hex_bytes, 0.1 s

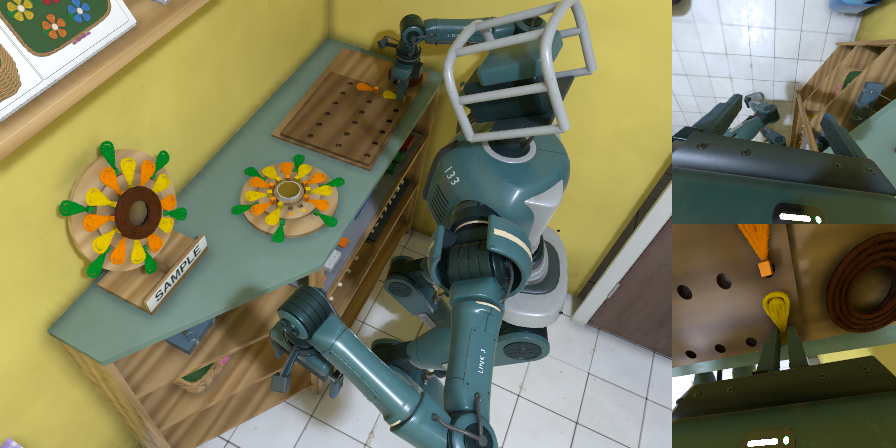R 216 1001 1294, -1 100 1, 44 0 90, 12. L -27 905 399, 0 100 1, -80 0 60, 110. Base. Camera 1840, 2 78 63, 100 -3 0

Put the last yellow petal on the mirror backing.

800800800800800800FFF800800800800800800000800800800
